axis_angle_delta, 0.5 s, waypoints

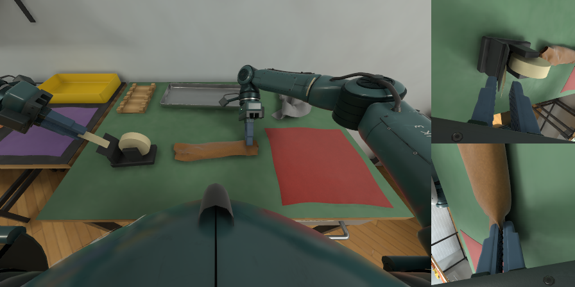R 437 -109 842, -73 0 -68, 68 6 -73, 4. L 379 349 947, 6 -60 -80, 7 -79 61, 17. Base. Head 0 50. Camera 106 0 1227, 64 0 -77, 0 -100 0

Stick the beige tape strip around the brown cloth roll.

right position: 0.0 0.0 0.0; rotation: -0.35 0.91 0.23 0.1; gripper: 0.1
left position: 0.1 -0.4 -0.5; rotation: 0.27 -0.93 -0.25 0.1
base: 0.0 0.0 0.0
head: 0.1 0.0
